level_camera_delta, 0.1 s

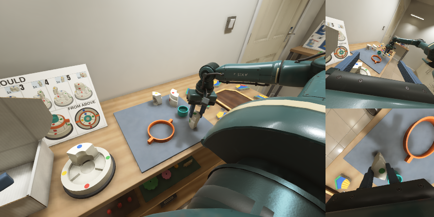R 151 438 488, -10 99 -1, -99 -10 -5, 35. L -297 238 129, 57 7 82, 81 -18 -55, 110. Base. Camera 516, 0 64 77, 100 0 0

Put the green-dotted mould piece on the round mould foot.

R495469497500504500492 L500500500 B500500500
